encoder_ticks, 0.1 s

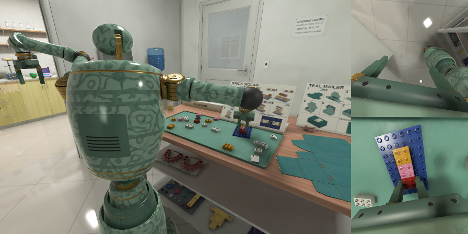R joints 116 111 -114 99 -126 96 -15, 284 -624 31, 0 -1 -100, -41 -91 1, 30. L joints 124 12 63 99 13 136 8, 250 582 335, 0 0 -100, 0 -100 0, 110. Torso joints 246. Base. Camera -641 -296 453, 94 7 -34, 7 -100 -2
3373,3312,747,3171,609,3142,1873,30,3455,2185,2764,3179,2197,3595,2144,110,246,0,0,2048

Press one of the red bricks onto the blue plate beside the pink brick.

3377,3308,726,3164,616,3121,1881,20,3456,2181,2762,3180,2194,3596,2145,110,245,0,0,2048
